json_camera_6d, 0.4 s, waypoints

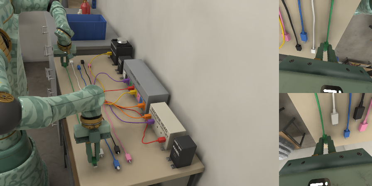R -155 217 853, -1 96 28, 92 -10 38, 14. L -406 -160 1381, -21 61 76, -94 9 -33, 14. Base. Camera 705, 12 -83 -54
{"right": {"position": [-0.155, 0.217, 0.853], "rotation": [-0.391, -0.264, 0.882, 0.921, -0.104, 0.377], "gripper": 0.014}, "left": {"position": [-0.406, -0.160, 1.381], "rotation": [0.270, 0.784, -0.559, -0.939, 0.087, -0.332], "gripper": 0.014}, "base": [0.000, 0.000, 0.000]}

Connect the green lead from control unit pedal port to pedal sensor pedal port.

{"right": {"position": [-0.133, 0.111, 0.911], "rotation": [-0.711, -0.176, 0.681, 0.697, -0.312, 0.646], "gripper": 0.000}, "left": {"position": [-0.357, -0.211, 1.359], "rotation": [-0.103, 0.778, -0.620, -0.991, -0.135, -0.004], "gripper": 0.000}, "base": [0.000, 0.000, 0.000]}
